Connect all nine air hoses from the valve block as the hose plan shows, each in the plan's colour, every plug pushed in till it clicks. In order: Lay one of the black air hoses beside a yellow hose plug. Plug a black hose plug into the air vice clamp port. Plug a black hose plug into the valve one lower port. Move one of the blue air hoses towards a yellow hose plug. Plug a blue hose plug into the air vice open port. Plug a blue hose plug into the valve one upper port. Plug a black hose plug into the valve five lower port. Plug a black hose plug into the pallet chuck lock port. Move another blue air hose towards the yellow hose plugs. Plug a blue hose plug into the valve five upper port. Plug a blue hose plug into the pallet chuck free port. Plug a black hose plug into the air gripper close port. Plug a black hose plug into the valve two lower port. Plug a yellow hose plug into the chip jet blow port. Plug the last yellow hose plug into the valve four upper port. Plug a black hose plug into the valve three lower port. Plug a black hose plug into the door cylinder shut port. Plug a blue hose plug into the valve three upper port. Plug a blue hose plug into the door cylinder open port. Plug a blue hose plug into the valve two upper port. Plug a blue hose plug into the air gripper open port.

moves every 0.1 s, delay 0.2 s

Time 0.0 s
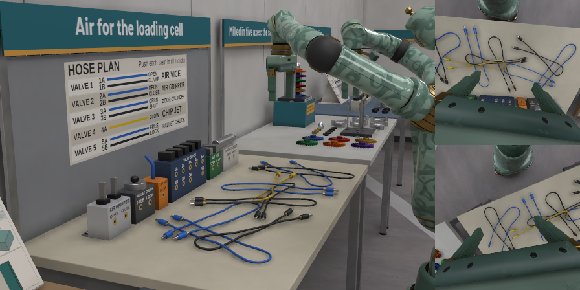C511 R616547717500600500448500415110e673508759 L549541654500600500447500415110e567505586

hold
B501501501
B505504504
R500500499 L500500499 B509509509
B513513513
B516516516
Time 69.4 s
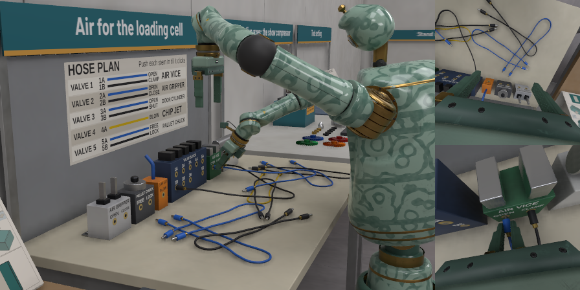C511 R499617744446581523539501592014e594545743 L495540616499600500460500408110e522505552

hold
hold
R487500507
hold
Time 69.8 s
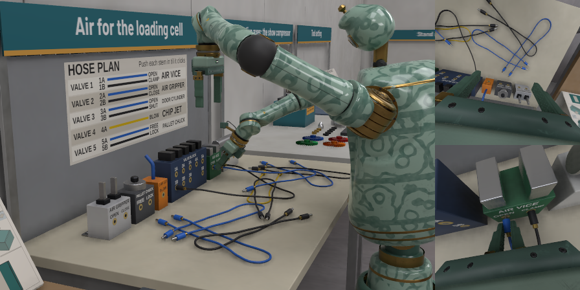C511 R499617744446581523539500592014e594545744 L495540616500600500460500408110e522505552

R489500506
R493500504
R495499503501500502500
R493499503500500499500
R491499504499500498500
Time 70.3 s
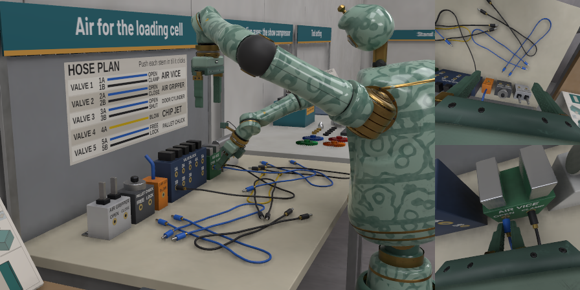C511 R499617744445580523539500592014e595545744 L494541616500600500460500408110e522505552

R491500504499500497500
R490499505499500497500
R490499505499500497500
R490499505499500498500
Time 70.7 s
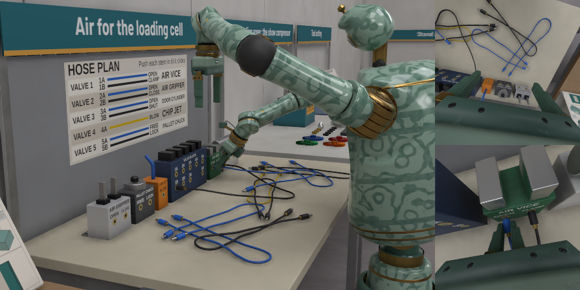C511 R499617744449583522539500592014e593545743 L494540616500600500460500408110e522505552

R488499506501501501500
R487499507502501503500
R487499507
hold
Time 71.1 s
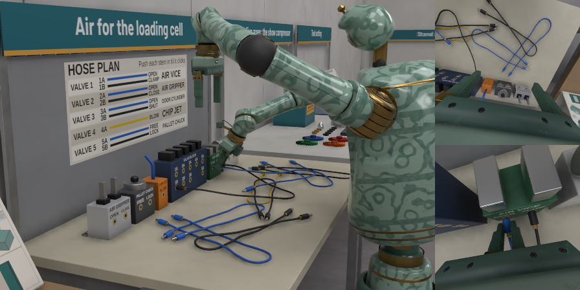C511 R499617744453586520539500592014e591544742 L495540616500600500460500408110e522505552

hold
R492499505
R496499503502500504500
R495499503502500505500
R493499503502500505500
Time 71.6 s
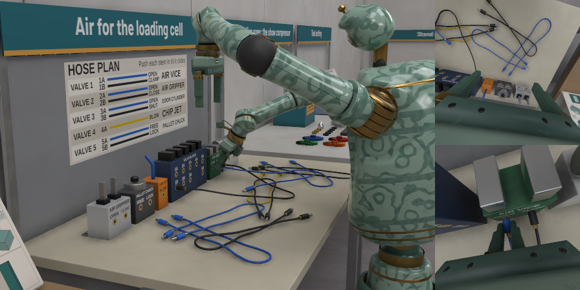C511 R499617744452585521539500592014e592544742 L494540616500600500460500408110e522505552

R492498503502500506500
R492498503503500507500
R493498503503500507500
R493497504503500506500
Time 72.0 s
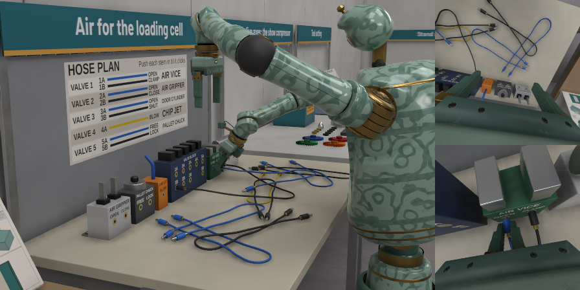C511 R498617744448582522540500592014e594545743 L494540616500600500460500408110e522505552

R494497503503499506500
R494497503503500507500
R494497503503500508500
R494497503503500507500
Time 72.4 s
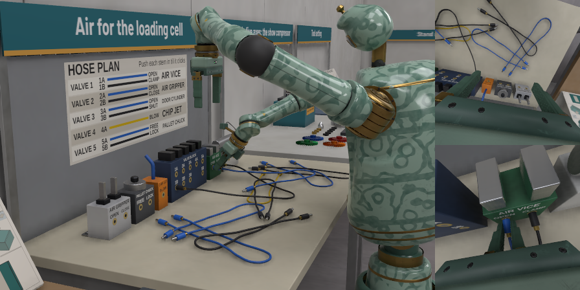C511 R498618744443578524539500592014e595547744 L494540616500600500460500408110e522505552

R492497504502500504500
R491497505501500502500
hold
hold
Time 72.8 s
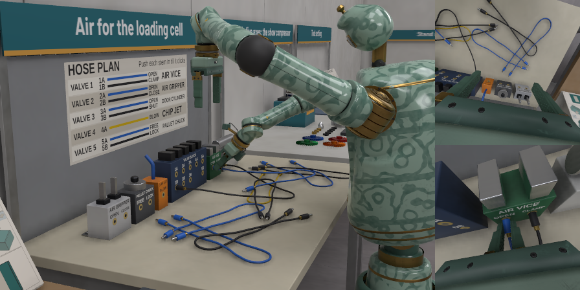C511 R497618744440576525539501592014e595547744 L494540616500600500460500408110e522505552

hold
R495497503e498497499
R497497502502500502514e500497500
R498497502e501499501
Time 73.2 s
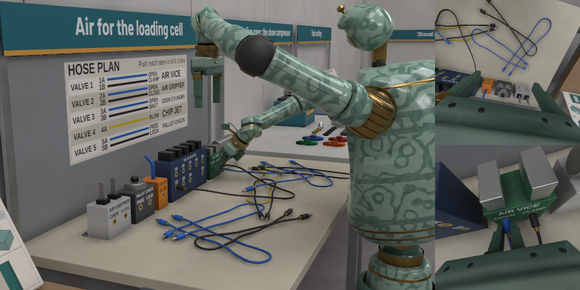C511 R497618744440576525539501592014e595547744 L494540616500600500460500408110e522505552

hold
hold
R501498500
R501494499
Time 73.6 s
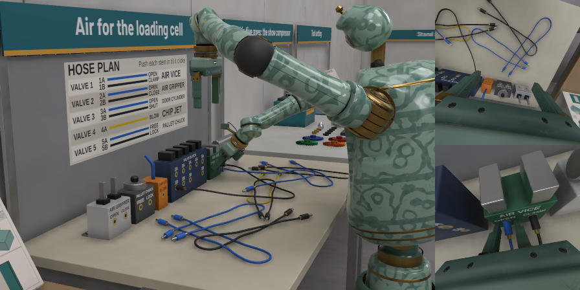C511 R496617745439575526539500592028e595547744 L493541617500600500460500408110e522505552

R503489498
R508485495500498500500
R515484491500496500500
R523479485499494499500
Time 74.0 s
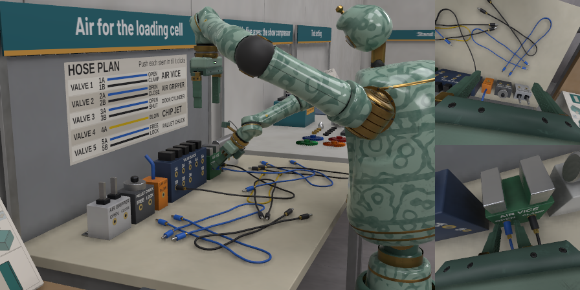C511 R498613744439575526539500592028e597544746 L493541617500600500460500408110e522505552

R530474480499491499500
R534475476499486498500e532481513
R533481475499483498500e532484511
R529488476499481498500e527489508
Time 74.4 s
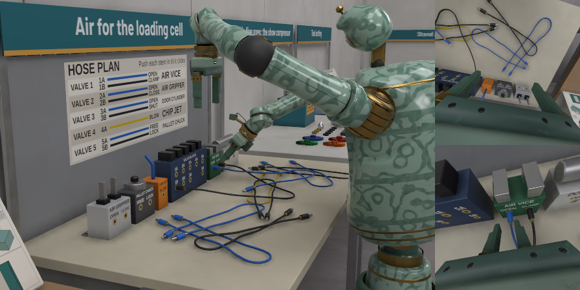C511 R510604737437576517526500597028e609538752 L494541617500600500460500408110e522505552

R525493477499481497500
R523496479499480497500
R522498479500480497500
R521499480500481497500
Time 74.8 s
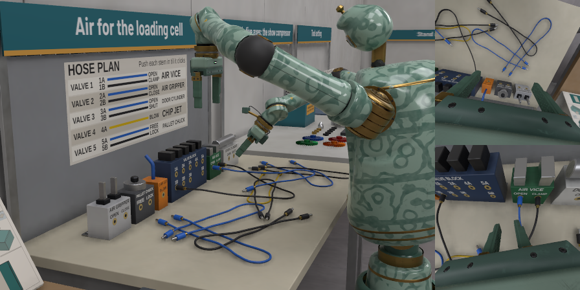C511 R521600727437578499499500600028e619534755 L494541617500600500460500408110e522505552

R520500480500481498500
R521501480500481498500
R523502480500481497500
R525504478500482498500
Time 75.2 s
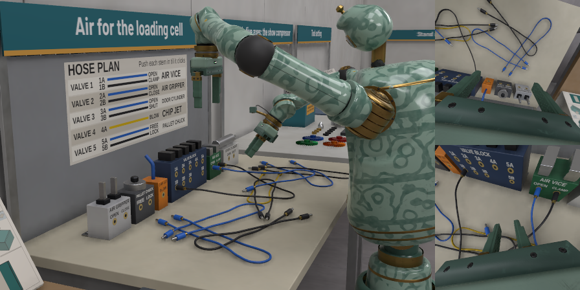C511 R529600721441580485475499597028e625534756 L494541617500600500460500408110e522505552

R526508478500484498500e510501501
R523511482500489498500e508501501
R518510486500494499500e507502501
R511507492
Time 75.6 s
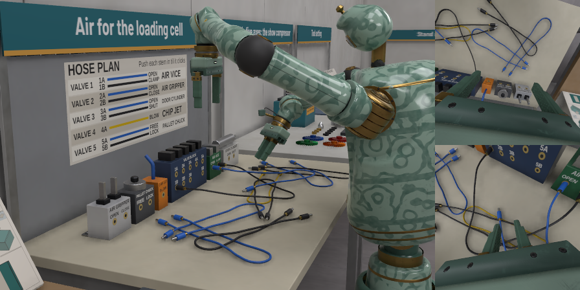C511 R539603712449582473452500588028e630534756 L494541617500600500460500408110e522505552

hold
hold
R500499500
R499500499500500500497
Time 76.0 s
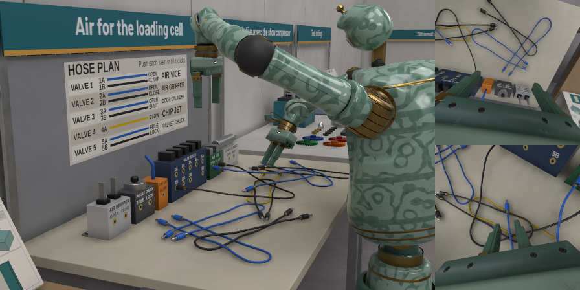C511 R543605710450582471450500586028e631535757 L494541617500600500460500408110e522505552

R493504496500501500497
R485510492500502500500
R474517486500504500500
R467522483500505500496
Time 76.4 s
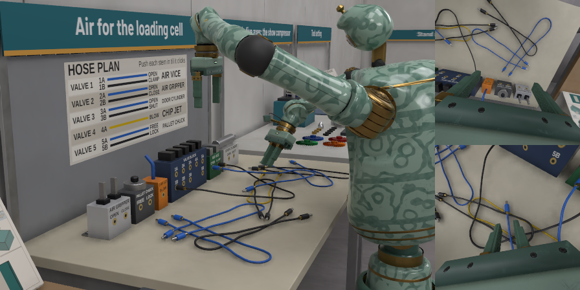C511 R540607708450582471451500587025e626535756 L494541617500600500460500408110e522505552

R469523483500504500500
R475522486500503500500
R486518492500502501500
R496514497
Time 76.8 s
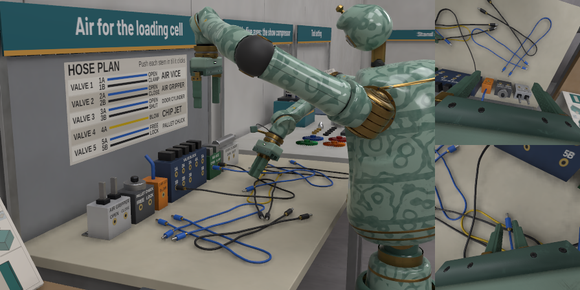C511 R527617701449582474456501590021e610540752 L494541617500600500460500408110e522505552

R500510500e497504499
R501508501
R500508500
R501508500
